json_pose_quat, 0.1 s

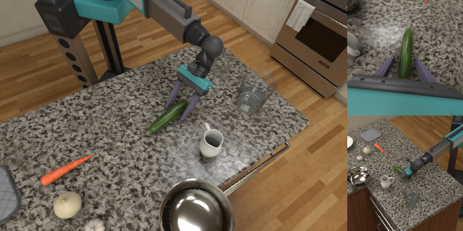R 572 -516 21, -28 -52 -80, -88 48 0, 74. Camera 688 -953 683, -15 52 -84, 95 31 2
{"arm": {"position": [0.572, -0.516, 0.021], "rotation": [0.268, 0.484, -0.817, 0.160], "gripper": 0.074}}

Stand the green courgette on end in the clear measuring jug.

{"arm": {"position": [0.572, -0.517, 0.021], "gripper": 0.034}}
